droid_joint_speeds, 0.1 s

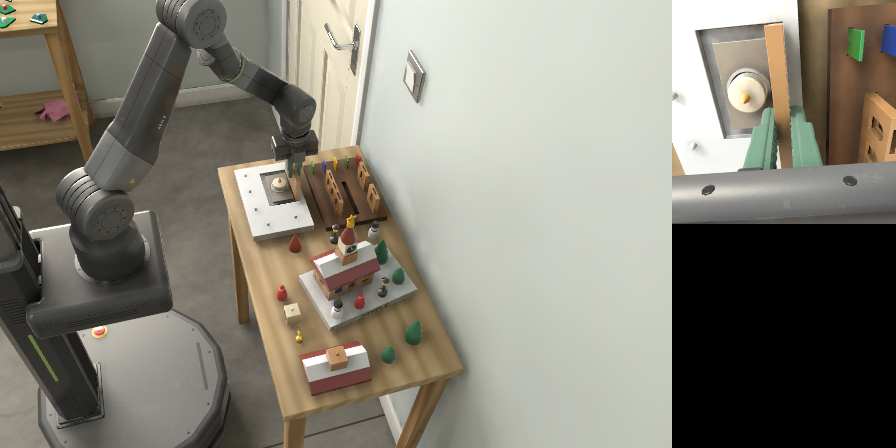R joints -27 47 89 1 44 -63, 531 170 84, 0 1 -100, 100 0 0, 10. Torso joints 471. Base. Camera 210 -938 1273, 24 59 -77, 95 -30 7

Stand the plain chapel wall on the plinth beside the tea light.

[0.01, 0.05, 0.00, 0.00, -0.05, -0.01, 0.94, -0.001, 0.000, 0.000, 0.00]
